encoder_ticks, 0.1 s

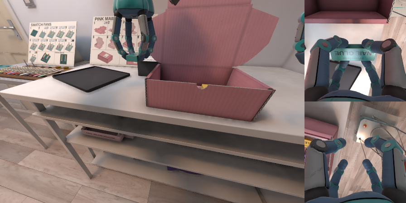R joints 88 58 -59 133 -76 95 125, 315 -165 939, 0 0 -100, -87 50 0, 46, tips 0 -30 123, 30 0 123, 0 29 123, -30 0 123. L joints 87 43 -63 103 -86 99 -58, 437 116 918, -1 1 -100, -72 -69 0, 36, tips 0 24 123, 25 0 122, 0 -25 122, -25 0 123. Torso joints 345. Base. Head 12 32. Camera 165 19 956, 83 17 -54, 21 -98 0
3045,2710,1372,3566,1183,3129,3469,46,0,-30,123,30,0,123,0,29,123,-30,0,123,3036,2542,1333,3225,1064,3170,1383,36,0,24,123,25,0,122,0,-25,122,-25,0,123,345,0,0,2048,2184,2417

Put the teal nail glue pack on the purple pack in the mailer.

3045,2710,1372,3566,1183,3129,3469,46,0,-30,123,30,0,123,0,30,123,-30,0,123,3076,2427,1313,3128,1050,3166,1393,21,0,8,116,4,0,113,0,-3,112,-3,0,112,345,0,0,2048,2183,2417
